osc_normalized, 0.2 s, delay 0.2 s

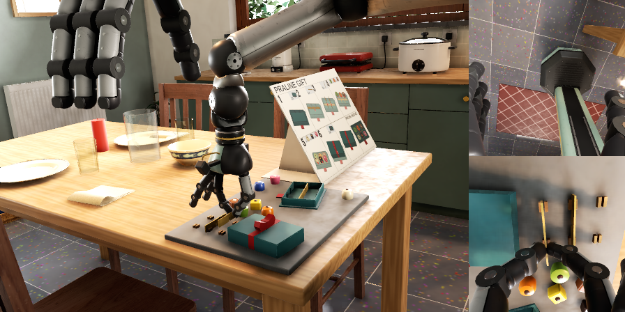R 593 -222 52, 4 0 -100, 99 -16 4, 0, tips 0 -9 145, 23 90 139, 0 6 146, -23 90 139. L 423 238 388, 0 0 -100, 0 -100 0, 126, tips 0 76 145, 23 -74 147, 0 -74 147, -23 -74 147. Base. Camera 172 562 424, 44 -85 -28, -89 -44 -7

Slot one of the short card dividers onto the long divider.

[-0.058, -0.130, 0.037, 0.000, -0.003, 0.448, 1.00, 0.000, 0.000, 0.000, 0.000, 0.000, 0.000, 0.000, 0.000, 0.000, 0.000, 0.000, 0.000, 0.000, 0.000, 0.000, 0.000, 0.000, 0.000, -1.00, 0.000, 0.000, 0.000, 0.000, 0.000, 0.000, 0.000, 0.000, 0.000, 0.000, 0.000, 0.000, 0.000, 0.000, 0.000]
